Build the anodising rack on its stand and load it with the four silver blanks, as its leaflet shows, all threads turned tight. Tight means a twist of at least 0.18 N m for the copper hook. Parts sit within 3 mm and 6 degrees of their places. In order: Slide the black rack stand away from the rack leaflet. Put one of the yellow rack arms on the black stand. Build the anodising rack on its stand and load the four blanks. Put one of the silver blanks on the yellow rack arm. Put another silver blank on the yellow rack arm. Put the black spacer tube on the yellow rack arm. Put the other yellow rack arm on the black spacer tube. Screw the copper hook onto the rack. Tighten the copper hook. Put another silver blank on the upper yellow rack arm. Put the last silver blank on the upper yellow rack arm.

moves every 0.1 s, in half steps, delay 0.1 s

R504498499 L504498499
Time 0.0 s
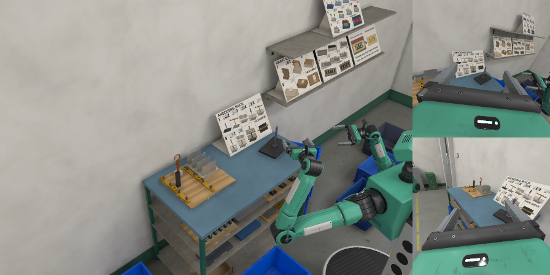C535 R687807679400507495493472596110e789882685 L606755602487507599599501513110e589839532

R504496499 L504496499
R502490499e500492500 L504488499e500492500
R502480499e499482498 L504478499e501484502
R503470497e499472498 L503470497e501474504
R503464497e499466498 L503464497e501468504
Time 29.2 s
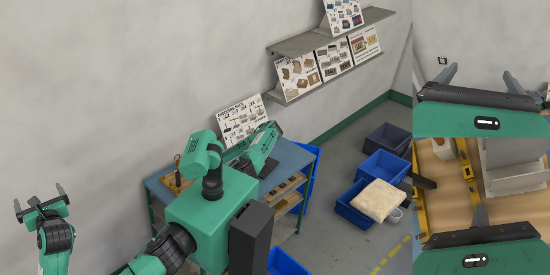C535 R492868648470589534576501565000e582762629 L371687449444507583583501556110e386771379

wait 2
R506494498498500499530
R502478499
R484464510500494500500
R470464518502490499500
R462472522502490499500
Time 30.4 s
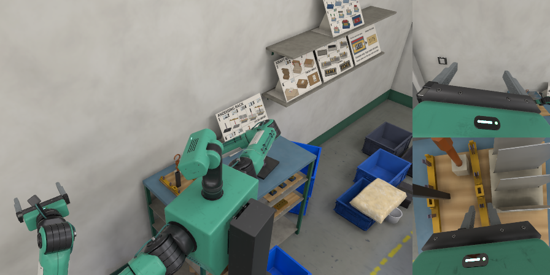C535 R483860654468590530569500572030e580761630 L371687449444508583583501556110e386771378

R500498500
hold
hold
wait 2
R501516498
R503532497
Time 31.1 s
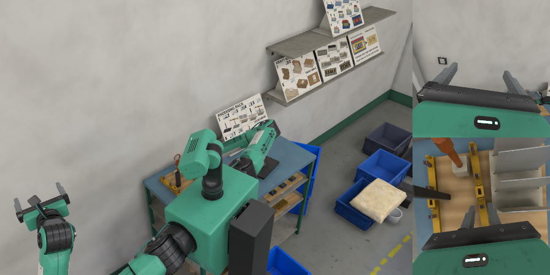C535 R483859654468590530569500572030e580761630 L371687449444508583583501556110e386771378

R501536498
R501530498
R501526498
R501522498
R501512498
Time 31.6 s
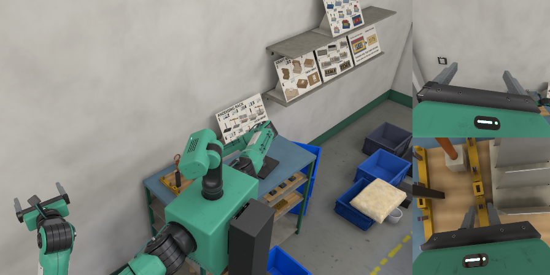C535 R483868654468590530569500572030e576764631 L371687449444508583583501556110e386771378

R502504499
hold
hold
R502498499500500500470
hold
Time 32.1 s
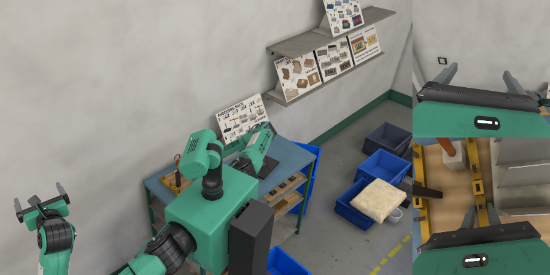C535 R483870654468590530569500572030e575765631 L371687449444508583583501556110e386771378

hold
hold
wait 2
R501476498
R501450498
R500432500
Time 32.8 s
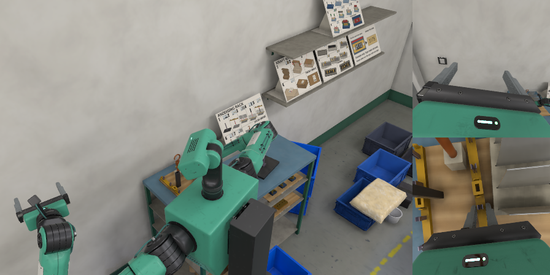C535 R483868654468590530569500572021e576764631 L371687449444508583583501556110e386771378

R500428500
R501428498
R504432499
R509442502500504500500
R520452505500508500500
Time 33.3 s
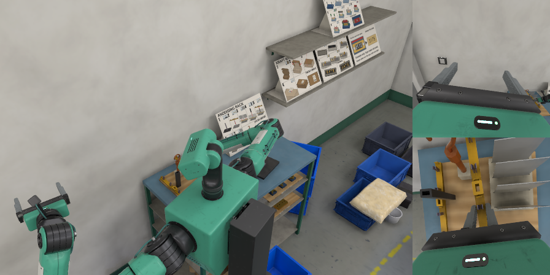C535 R484849654469590530570500572021e583758628 L371687449444508583583501556110e386771378

R540446512501518502500
R563440519501526502500
R576440524501534502500
R581446525502538499500
R578454523502538499500
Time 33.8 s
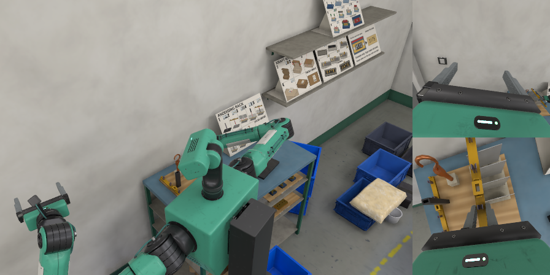C535 R498835659476590536584501555021e595753622 L371687449444508583583501556110e386771378

R576462524500538500500
R576466524500538500500e539494467
R578470521500538500500e538498470
R577476519502538501500
R576478522502538501500
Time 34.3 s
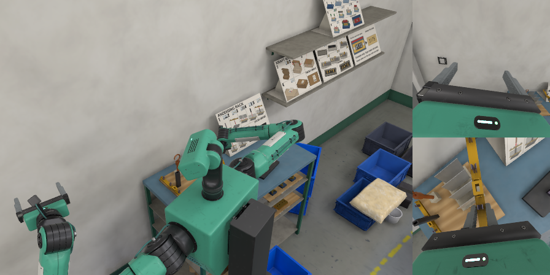C535 R518826665490590542598500522021e606750613 L371687449444508583583501556110e387771378

R575484520500538500500
R576482522500538500500
R578486521502538499500
R580488521502538499500e523502476
R582488520502538499500
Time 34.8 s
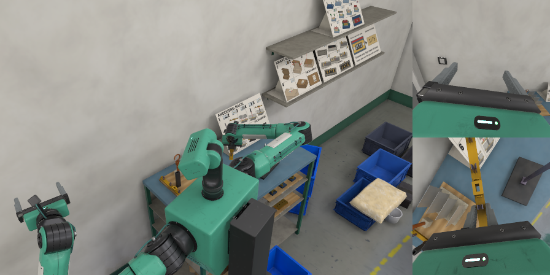C535 R536823671504590543600501490021e613748605 L371687449444508583583501556110e386771379

R584488522500538500500
R588492521499538498500
R588492522502538499500
R595492525502536499500
R595494523502534499500e512502482
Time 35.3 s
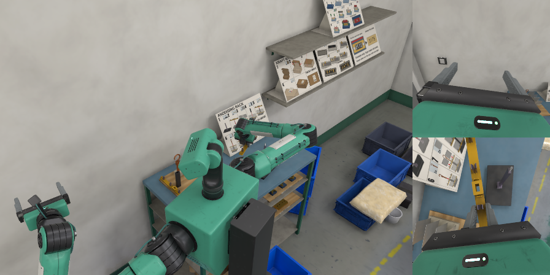C535 R558821677519590539590500456021e618747599 L371687449444508583583501556110e386771379

R575496518502526499500
R552496511501516498500
R528494505499508498500
R513496501
R504496499502500499500
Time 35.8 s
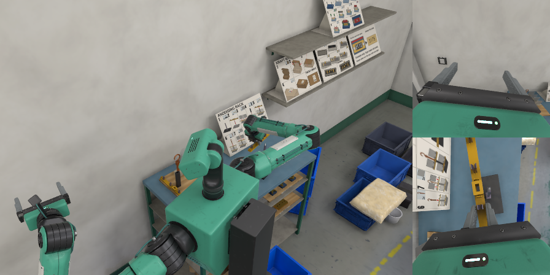C535 R575821682527590534579500439021e621747596 L371687449444508583583501556110e386771379

hold
hold
hold
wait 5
R517500485
R530504474
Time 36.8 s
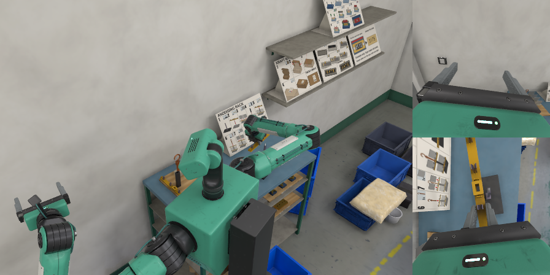C535 R576821682527590535579500439021e621747596 L371687449444508583583501556110e386771379

R528512474502500499500
R516518483
R506524492e499506502
R501526498e496510507
R500524500
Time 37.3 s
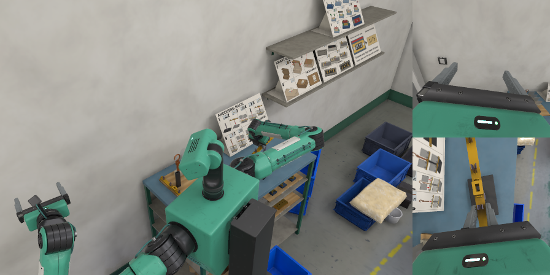C535 R581825678527590535579500439021e623746592 L371687449444508583583501556110e386771379

R501520498
R501512498
hold
R502500499
hold
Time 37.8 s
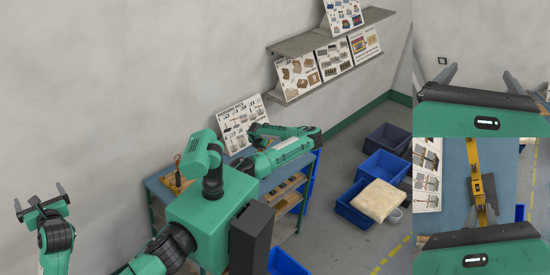C535 R581830678527590535579500439021e623747593 L371687449444508583583501556110e386771379

R501500498
R501522498
R500546500
R500570500
R500584500e475512538
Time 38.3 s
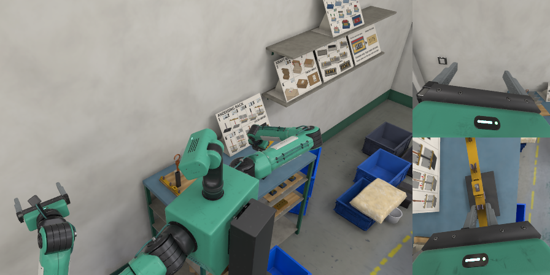C535 R581834678527590535579500439021e621747595 L371687449444508583583501556110e386771379

R500592500e471516541
R500588500e469514541
R502576499e469512539
R502560499e472510534
R502542499e478510526
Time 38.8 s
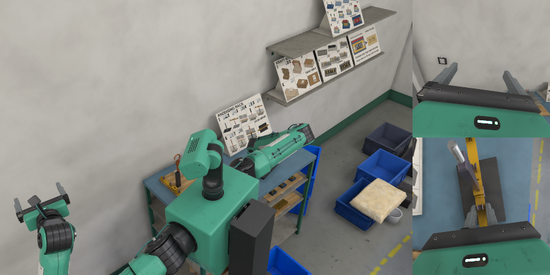C535 R581858678527590535579500439021e614750605 L371687449444508583583501556110e386771379

R500528500
R500512500
R500504500500500500520
hold
R502500499
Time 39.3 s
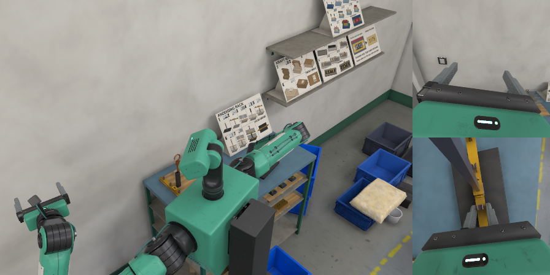C535 R581865678527590535579500439023e610751609 L371687449444508583583501556110e386771379

hold
hold
hold
hold
hold
R498476494
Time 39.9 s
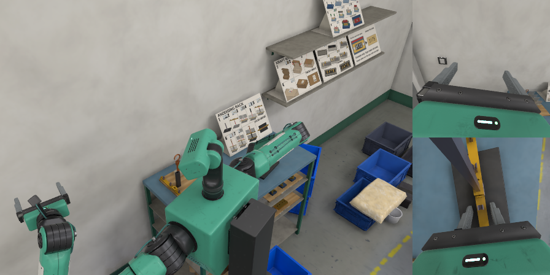C535 R581865678527590535579500439041e610751609 L371687449444508583583501556110e386771379

R496454491
R490450492
R478458495
R453458496500502500500
R433454495499506502500
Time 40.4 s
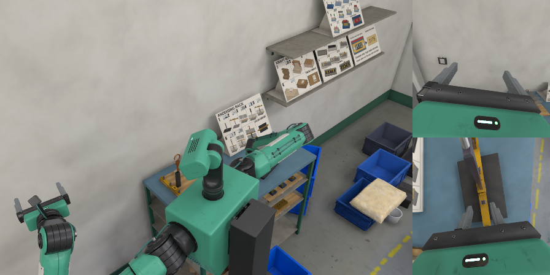C535 R577855677527590535579500439041e614749605 L371687449444507583583501556110e386771379

R412456496499508502500
R401460495499508502500
R395468494497510503500
R393474493497510503500
R391480493497510503500
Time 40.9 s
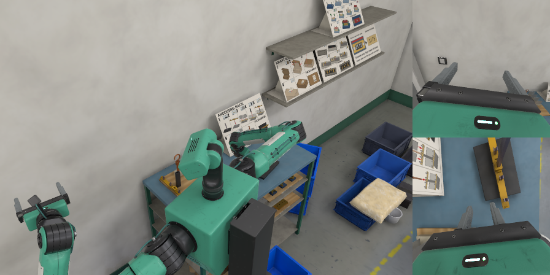C535 R552845675528591531574501433041e607751612 L371687449444508583583501556110e386771379

R393486495499510502500
R391490493499510502500
R391492493497508503500
R395494494497508503500e418508550
R403496494499508502500e418500544
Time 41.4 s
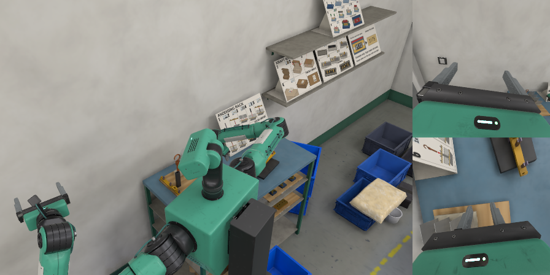C535 R523843674528592526568500427041e589755626 L371687449444508583583501556110e386771379

R424496495e434500532
R451498496e454502520
R477498498498502501500e474502511
R491498498e490504503
R498498499e496506501
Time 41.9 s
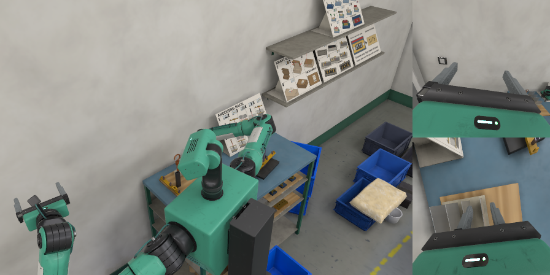C535 R508842673529593524565500424041e574755633 L371687449444508583583501556110e386771378

Re498502501
hold
hold
hold
hold
R502522499
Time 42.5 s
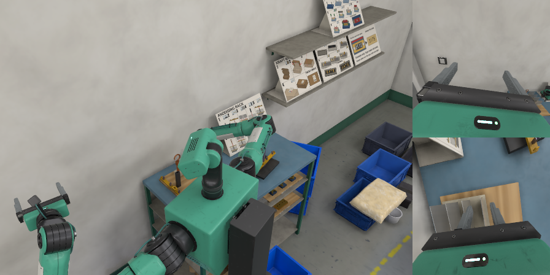C535 R508843673529593524565500424041e574756633 L371687449444508583583501556110e386771379

R500546500
R500558500
R502558499
R501546498
R502530499e483502506
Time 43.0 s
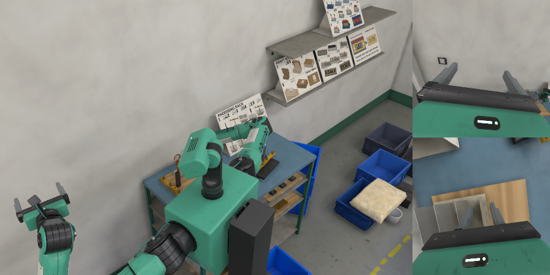C535 R508855673529593524565500424041e570759634 L371687449444508583583501556110e386771379

R501514498e487496505
Re496500501
hold
R502500499500500500460
hold
